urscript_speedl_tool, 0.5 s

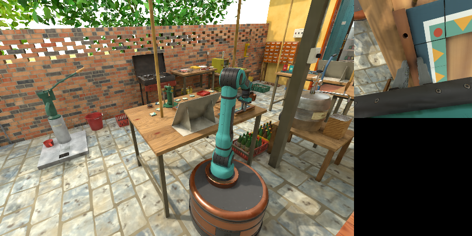R 595 649 1401, 0 100 0, -51 0 86, 19. Base. Camera 697, -2 45 89, 100 5 0

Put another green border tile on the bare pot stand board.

speedl(in_tool([-0.001, 0.000, 0.001, -0.01, 0.00, 0.00]), a=5)
rq_move(177)
set_base([0.000, 0.000, 0.000])
